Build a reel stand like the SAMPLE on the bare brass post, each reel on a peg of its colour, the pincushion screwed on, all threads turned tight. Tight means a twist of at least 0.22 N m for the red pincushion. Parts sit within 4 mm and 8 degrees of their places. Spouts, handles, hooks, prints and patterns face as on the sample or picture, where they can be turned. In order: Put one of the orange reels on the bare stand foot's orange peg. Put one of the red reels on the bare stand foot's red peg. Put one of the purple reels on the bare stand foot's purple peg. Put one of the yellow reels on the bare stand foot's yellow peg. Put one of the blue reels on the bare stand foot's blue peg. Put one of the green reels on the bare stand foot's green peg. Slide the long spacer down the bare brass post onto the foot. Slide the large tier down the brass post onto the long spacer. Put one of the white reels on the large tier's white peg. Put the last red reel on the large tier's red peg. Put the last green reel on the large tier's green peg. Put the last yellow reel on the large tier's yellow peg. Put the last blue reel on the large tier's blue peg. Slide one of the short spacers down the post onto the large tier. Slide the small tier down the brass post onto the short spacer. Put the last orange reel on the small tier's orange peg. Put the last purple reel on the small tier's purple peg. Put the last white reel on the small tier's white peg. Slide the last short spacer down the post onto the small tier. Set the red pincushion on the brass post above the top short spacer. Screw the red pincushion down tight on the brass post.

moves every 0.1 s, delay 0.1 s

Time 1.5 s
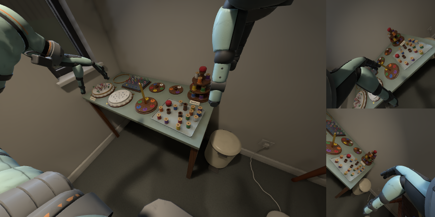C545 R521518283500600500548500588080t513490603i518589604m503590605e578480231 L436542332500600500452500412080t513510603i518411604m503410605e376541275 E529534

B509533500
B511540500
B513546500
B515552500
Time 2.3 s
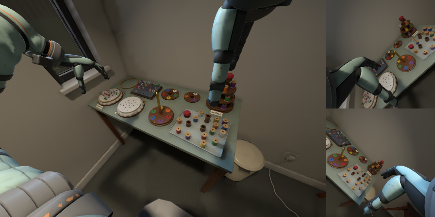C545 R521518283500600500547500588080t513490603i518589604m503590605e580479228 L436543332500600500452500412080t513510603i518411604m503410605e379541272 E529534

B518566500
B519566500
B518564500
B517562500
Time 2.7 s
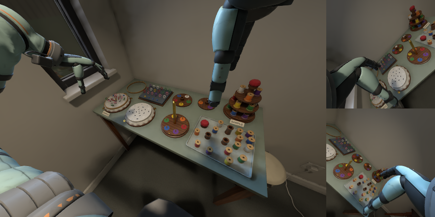C545 R521518282500600500548500588080t513490603i518589604m503590605e581479228 L436543331500600500452500412080t513510603i518411604m503410605e380541272 E529534

B517558499
R501498497 B516553499
B514548500
B512542500
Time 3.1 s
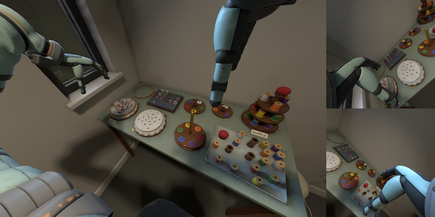C545 R522518282500600500548500588080t513490603i518589604m503590605e581479228 L437543331500600500452500412080t513510603i518411604m503410605e379540272 E529534

B510535500
B508528500
B505520500
B503512500
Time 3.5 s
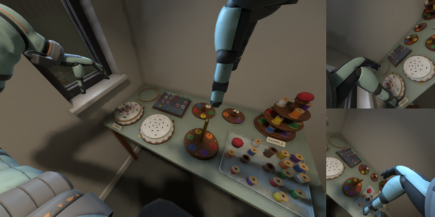C546 R522518282500600500548500588080t513490603i518589604m503590605e580479228 L437543331500600500452500412080t513510603i518411604m503410605e379540273 E529534

hold
hold
B500500500
R500503500e496501500 L500503500e500504500
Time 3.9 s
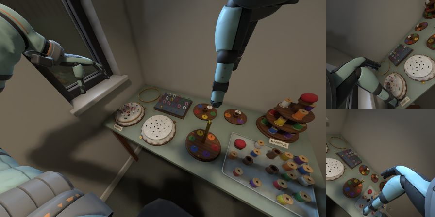C545 R521518282500600500548500588080t513490603i518589604m503590605e578479230 L437542331500600500452500412080t513510603i518411604m503410605e377540275 E529534

R499512503499500500500e497506497 L499512502499500500500e501511501
R500517502e498512497 L499518501e502518503
R501516499e499514497 L501516500e502520502
R501509496501500500500e498509496 L501508497501500500500e501513500
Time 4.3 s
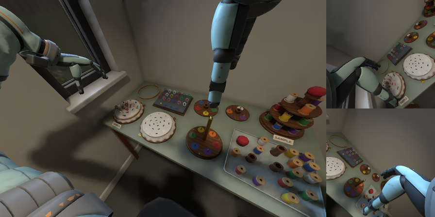C547 R520517280500600499547501588080t513490603i518589604m503590605e577475226 L435542329500600499452499412080t513510603i518411604m503410605e376538271 E529534

R500500494e497502495 L500499495e500504497
hold
hold
hold
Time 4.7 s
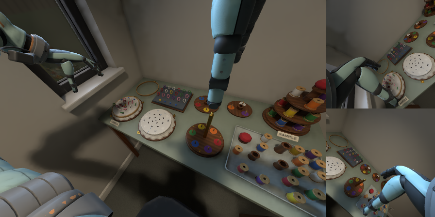C548 R518515277500600500547500588080t513490603i518589604m503590605e574474223 L433540326500600500452500412080t513510603i518411604m503410605e374538269 E529534

hold
R501499500 E496500
L501498498 E477499
E447497
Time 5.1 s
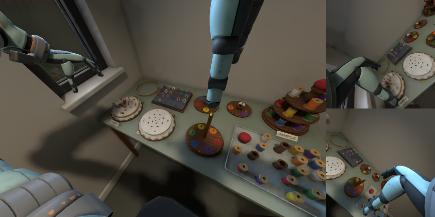C548 R518515278500600499546501589080t513490603i518589604m503590605e574474223 L432540325500600499453499412080t513510603i518411604m503410605e374538267 E529534

E413494
E386492
E373492
E376492
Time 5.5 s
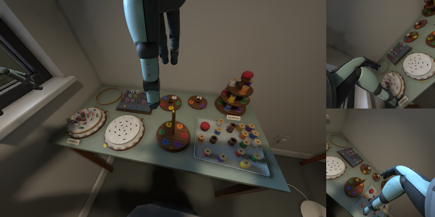C548 R493514279500600500504500600080t513490603i518589604m503590605e567473254 L395540285500600499496499400080t513510603i518411604m503410605e368537208 E503533

E395493
E427495
hold
hold
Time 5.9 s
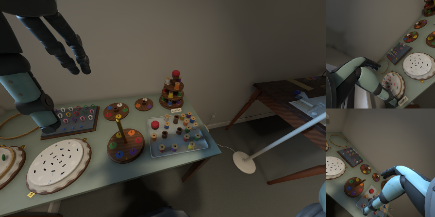C546 R474515271501600500468500595080t513490603i518589604m503590605e552474275 L380540243500600499531499405080t513510603i518411604m503410605e382538161 E481531

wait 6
Ri501500500
Rm501500500
Ri502500500m502500500
hold
hold
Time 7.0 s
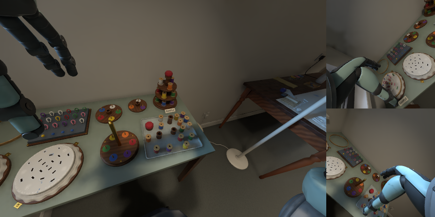C545 R473515271501600500466500594080t513490603i520589604m505590605e551474276 L380540241500600499533499406080t513510603i518411604m503410605e383538158 E480531

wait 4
R502500498498501501500
R502502497494502502500
R502504495490503504500e504504507
R503506493486504505500e507504508
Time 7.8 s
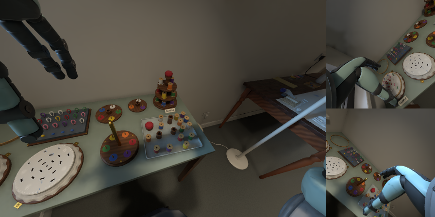C545 R473516270499600495468504595080t513490603i520589604m505590605e551475277 L380540241500600500533499406080t513510603i518411604m503410605e383538159 E480531

R503506490481506506500e507506511
R503505488477509507500e509509514
R503504486472511508500e511512517
R503502484468514508500e513514518
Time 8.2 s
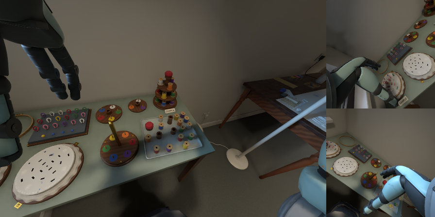C545 R473519265489594469476528593080t513490603i520589604m505590605e555478282 L380541241500600500533499406080t513510603i518411604m503410605e383538159 E480531

R503497482463517508500e515515519
R502490482458520507500e517517519
R502482484454523505500e519519519
R502476488450526503500e521522519
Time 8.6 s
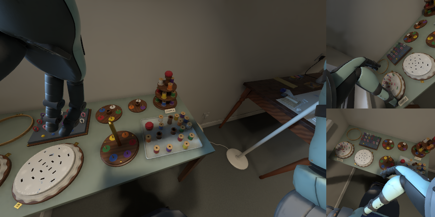C545 R473517257465562430491572569080t513490603i520589604m505590605e562484289 L380541241500600500533499406080t513510603i518411604m503410605e383538158 E480531

R502468495446529500500e523524518
R502462505442530497500e525526517
R502459517437530493500e526526514
R504459530433530490500
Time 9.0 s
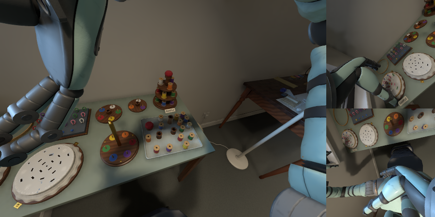C545 R472500256427493432507598482080t513490603i520589604m505590605e575496298 L380540240500600500533499406080t513510603i518411604m503410605e383538158 E480531

R506462542430529487500
R509468554427526485500
R512478564424523484500
R516490569422520484500
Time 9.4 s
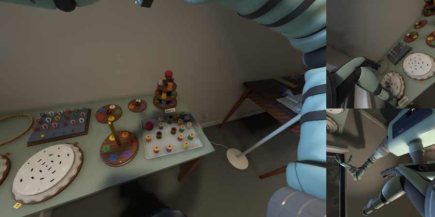C546 R473484278404471495496528404080t513490603i520589604m505590605e588507299 L380540240500600500533499406080t513510603i518411604m503410605e383538158 E480531

R521503571420518485500
R525515570420515487500e529523493
R528527565422514489500e528522491
R532537559426515490500e526519488
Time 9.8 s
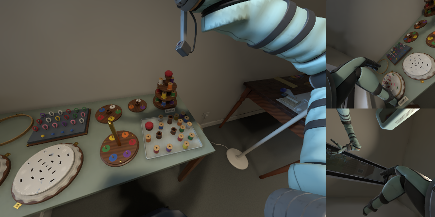C546 R480488307405509531471434431080t513490603i520589604m505590605e598514297 L380540240500600500533499406080t513510603i518411604m503410605e383538158 E480531

R536546550432517490500e526516483
R539554540443520487500e524512482
R541558526457519481500e522509481
R542555512471516476500e518504481
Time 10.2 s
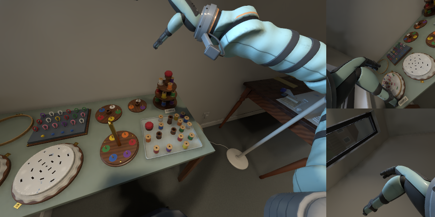C546 R498513331421559519450421535080t513490603i520589604m505590605e612522288 L380540240500600500533499406080t513510603i518411604m503410605e382538158 E480531

R541549500483511472500e514501483
R539543494490506471500e511499485
R538537490493502472500e509499487
R536530487495499474500e507500489
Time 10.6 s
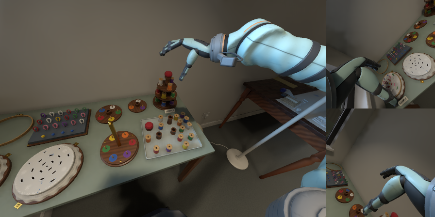C545 R514534331449586511434453559080t513490603i520589604m505590605e617522282 L379541241500600500533499406080t513510603i518411604m503410605e382539158 E480531

R533524485496498476500e505499491
R530519485496497479500
R526514487497496483500
R521510489497496486500
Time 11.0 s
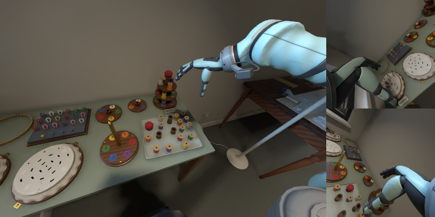C546 R530546325482598504421483559080t513490603i520589604m505590605e620521276 L380540240500600499533499406080t513510603i518411604m503410605e382538158 E480531

R517506491498496489500
R511503493499497493500
R506502496499499496500
hold
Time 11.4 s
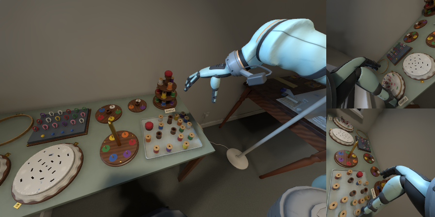C546 R538550321499600500417499555080t513490603i520589604m505590605e621520273 L380540240500600499533499406080t513510603i518411604m503410605e382538158 E480531

hold
hold
hold
R501498499
R501497498
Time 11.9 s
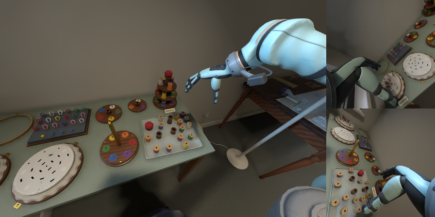C546 R538550321500600500417500555080t513490603i520589604m505590605e621520274 L380540240500600499533499406080t513510603i518411604m503410605e382538158 E480531

hold
hold
Ri500499500
R498502499500499500500t500506501i500491501m500494500
R494508498500497500500t500511501i500486501m500488500
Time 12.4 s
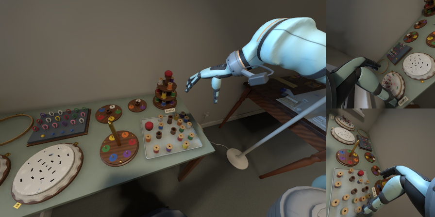C546 R538550321500600500417500555080t513490603i520588604m505590605e621520273 L380540240500600499533499406080t513510603i518411604m503410605e382538158 E480531

R485519498500495500500t500512501i500487500m500488500
R476530497500493500500t500512500i500488500m500488500
R470536497500490500500t500511500i500494500m500488500e486522532
R468539496501488500500t500510500i500495500m500490500
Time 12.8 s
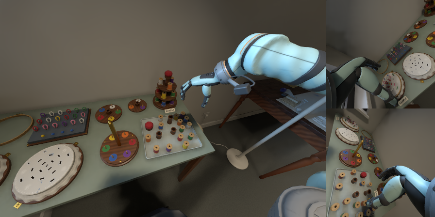C545 R530561320500600500412501547055t513505605i520571605m505574605e617526284 L380540240500600499533499406080t513510603i518411604m503410605e382538158 E480531

R468540496501488500500t500505500i500496500m500495500
R467540495500488501500t500504500m500497500
R468541495500488501500t500503500i500498500m500498500
R468541496500489500500t500501500m500499500
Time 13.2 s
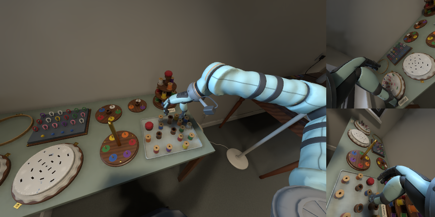C546 R517577318500600500405500532042t513511605i520567605m505567605e610536294 L380540240500600499533499406080t513510603i518411604m503410605e382538158 E480531

R468541496500489500500t500503500i500497500m500498500
R469540497501488501500t500500499i500499500m501500500
R471540497501490501500t500499500m500501500
R473538497501492500500t500499500i500501500m500501500
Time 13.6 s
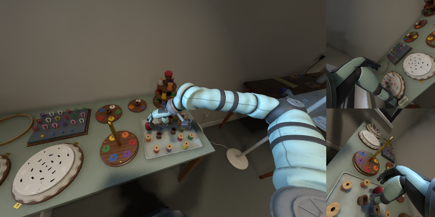C546 R503596317500600499401500514038t513514604i520564605m505565605e598551304 L380540240500600499533499406080t513510603i518411604m503410605e383538158 E480531

R480528497501494500500
R488517498500497500500
R496507499
R500501499
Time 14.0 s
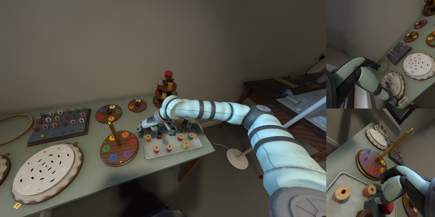C546 R493610316501600499400501505040t513513604i520565605m505566605e589562307 L380540240500600499533499406080t513510603i518411604m503410605e383538158 E480531

hold
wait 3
R501498500
hold
hold
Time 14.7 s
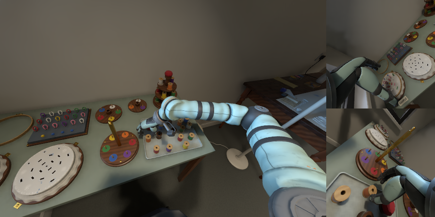C546 R493610316501600500400501505040t513513604i520565605m505566605e588562307 L380540240500600499533499406080t513510603i518411604m503410605e383538158 E480531

hold
R502505500
R503512499501499501500t500503500i500497500m500497500
R502514499t500505500i500495500m500495500
R501512499t500505500i500495500m500495500
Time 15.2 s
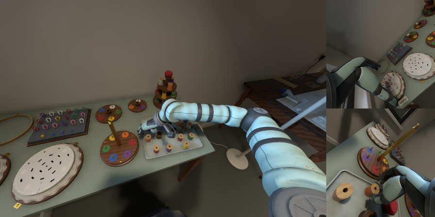C546 R493613316500600500400500504037t513514604i520564605m505564605e589564307 L380540240500600499533499406080t513510603i518411604m503410605e383538158 E480531

R501509499t500505500i500495500m500495500
R501506500t500504500i500495500m500495500
Rt500504500i500495500m500495500
R501499499t500504500i500495500m500495500
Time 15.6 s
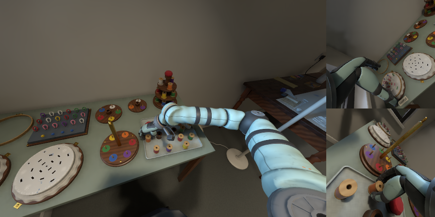C546 R493618316500600500400500504024t513520605i520557605m505557605e589567306 L380540240500600499533499406080t513510603i518411604m503410605e383538158 E480531

Rt500502500i500497500m500495500
Rt500499500i500500499m500494500
Rt500505499i500497499m500498499
Rt501513497i499495499m500497498
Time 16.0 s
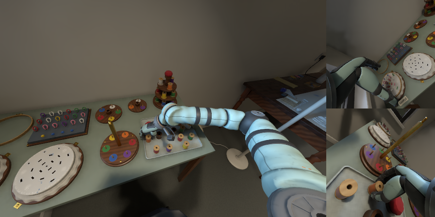C545 R493618316500600500400500504022t513519605i520555605m505553606e589567306 L380540240500600499533499406080t513510603i518411604m503410605e383538158 E480531

Rt501512497m500498498
R500495499t501512497i499494499m500496498
R497490500i499493498
R488481501t501511497m499495498
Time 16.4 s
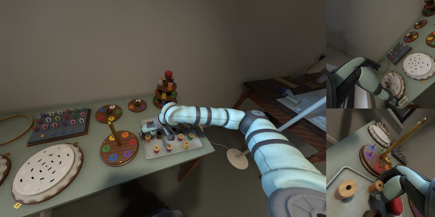C546 R493616316500600500400500504020t513522604i520555606m506554605e588566306 L380540240500600499533499406080t513510603i518411604m503410605e383538158 E480531

R477475503t501512497
R465476504m500495498
R456481505i499492498
R453488506t501513497m500495498
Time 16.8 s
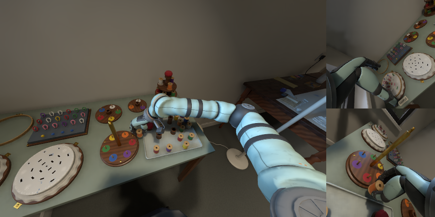C546 R478606318500600500400500504019t513522604i520555605m505554605e574563312 L380540240500600499533499406080t513510603i518411604m503410605e383538158 E480531

R457494506t501515496i499491498m500494498
R472497503t501516495i499491497
R487498501
R496499500t502515496m499493497
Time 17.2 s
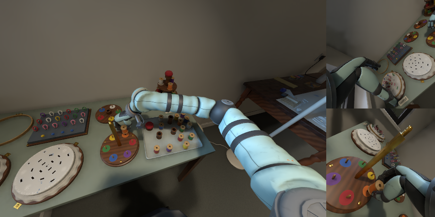C546 R465605320500600500400500504019t512522604i521555605m506554605e562562313 L380540240500600499533499406080t513510603i518411604m503410605e383538158 E480531

hold
hold
hold
R501500500
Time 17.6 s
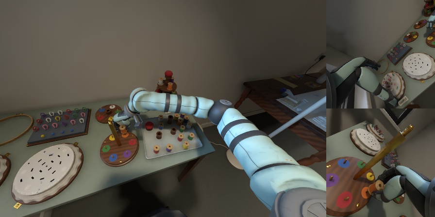C546 R464605320500600500400500504019t512522604i521555605m505553605e560563313 L380540240500600499533499406080t513510603i518411604m503410605e383538158 E480531

R502502501
R502503501500501501500
R502504500
R501504499500500500500
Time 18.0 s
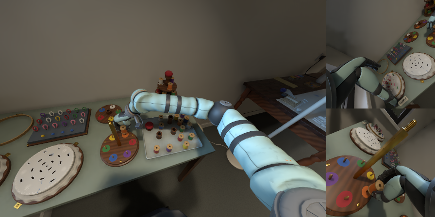C546 R464607320499600500400499505019t512522604i521555605m505553605e561564313 L380540240500600499533499406080t513510603i518411604m503410605e383538158 E480531

R501504499
R501504499
R501504499t503516496i498490497m500495498
R501504499
